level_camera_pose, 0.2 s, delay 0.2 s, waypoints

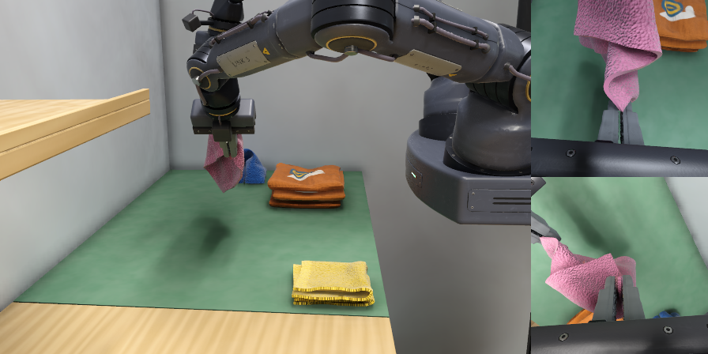R -106 122 1162, -18 98 11, -77 -21 60, 7. L -73 218 1067, 5 77 64, 100 0 -8, 3. Base. Camera 1192, 0 25 97, 100 2 0
R473531540482598511423479560007 L482555517505577564600500492003 B500500500

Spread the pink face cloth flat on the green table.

R474533543480598503420482558008 L480544509505584554600500492001 B500500499
